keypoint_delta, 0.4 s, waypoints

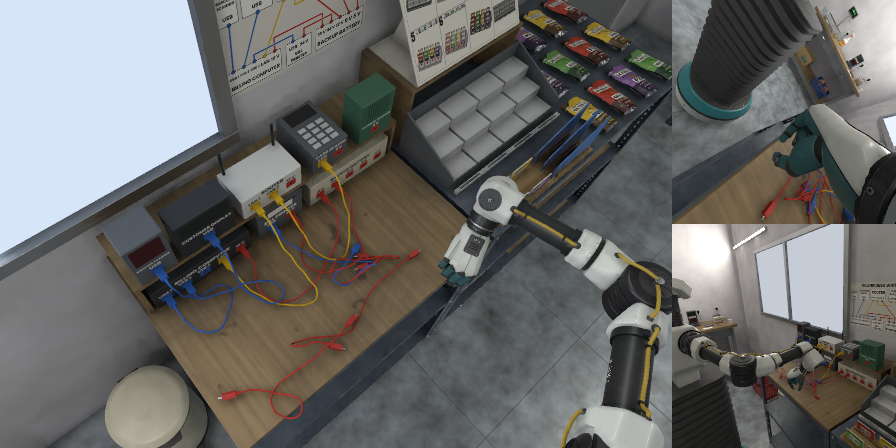R 317 1027 473, -19 98 2, -34 -4 -94, 8, tips 15 30 124, 15 64 126, 7 43 74, -10 41 66, -21 39 59. Base. Camera 1967, 4 86 51, 100 -5 0

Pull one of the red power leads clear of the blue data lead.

R501504508498501494501501502t499500500i500500500m500500500r500500500l500500500 B500499499
